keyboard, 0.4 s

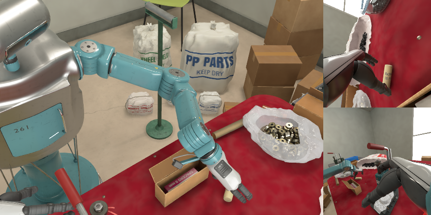R -225 576 348, 55 55 63, 82 -21 -53, 96, tips 15 -12 123, 21 106 124, 4 106 125. L 213 778 520, 34 89 31, -63 -3 78, 89, tips 15 5 125, 21 -100 126, 4 -98 126. Camera 827, 1 67 74, 100 -1 0

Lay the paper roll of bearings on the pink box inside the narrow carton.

L> w7 k1 e15 j2 z7 thumb 0 3 -1 index 0 -2 -1 middle 0 -2 0
